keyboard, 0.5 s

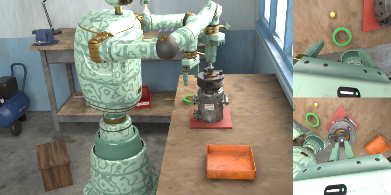R 248 496 1520, -1 100 0, 68 1 -73, 16. L 183 667 1731, 1 100 0, -54 0 -84, 110. Base. Camera 797, -3 40 92, 100 7 0

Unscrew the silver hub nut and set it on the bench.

R> a16 r5 s91 e12 x8
